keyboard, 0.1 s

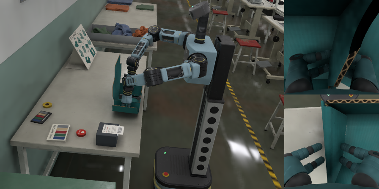R -1 993 1852, 0 100 0, -8 0 -100, 37, tips 19 -27 114, 19 25 113, -19 25 113, -19 -25 113. L -20 1034 1624, -2 100 0, -8 0 -100, 0, tips 18 5 106, 19 -7 106, -19 -6 107, -19 7 107. Base. Camera 1807, 4 48 87, 100 -8 0

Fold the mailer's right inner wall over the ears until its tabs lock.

R> f3 w1 i1 x3
